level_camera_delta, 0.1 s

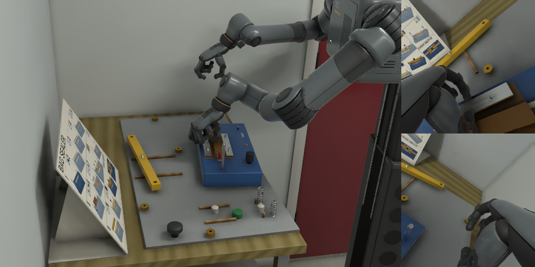R 54 631 1763, 0 100 0, -100 0 -3, 16, tips 17 24 108, 26 69 109, 6 44 75, -13 40 66. L 41 770 1507, 14 99 3, 95 -14 26, 8, tips 17 -29 108, 25 -60 109, 6 -45 64, -14 -43 57. Base. Camera 840, 1 44 90, 100 -3 0

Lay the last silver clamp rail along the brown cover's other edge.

R500500500500500500501t500500500i500499500m500500500r500500500 L500501500501500490492t501494497i499506497m500500500r500500501 B500500500
